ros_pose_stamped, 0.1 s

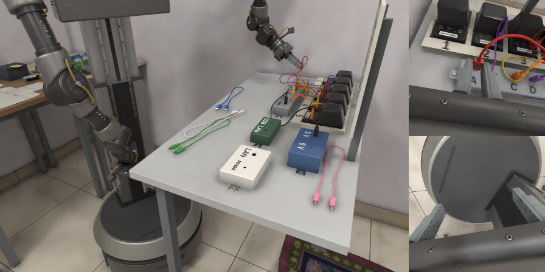R 130 -70 506, -20 6 -98, -76 -64 11, 110. L 234 742 903, 70 39 -60, 48 -88 -1, 15. Base. Camera 1084 -253 1239, -76 43 -48, 51 86 -4
right_pose: {position: {x: 0.1301, y: -0.0703, z: 0.5060}, orientation: {x: 0.900, y: -0.424, z: -0.103, w: 0.013}}
right_gripper: {position: 0.1100}
left_pose: {position: {x: 0.2344, y: 0.7424, z: 0.9029}, orientation: {x: -0.866, y: -0.221, z: -0.433, w: 0.117}}
left_gripper: {position: 0.0147}
base: {forward: 0.0000, left: 0.0000, turn_left: 0.000}

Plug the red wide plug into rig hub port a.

right_pose: {position: {x: 0.1301, y: -0.0707, z: 0.5058}, orientation: {x: 0.900, y: -0.424, z: -0.103, w: 0.013}}
left_pose: {position: {x: 0.2482, y: 0.7473, z: 0.8779}, orientation: {x: -0.848, y: -0.227, z: -0.462, w: 0.124}}
left_gripper: {position: 0.0002}
base: {forward: 0.0000, left: 0.0001, turn_left: 0.000}
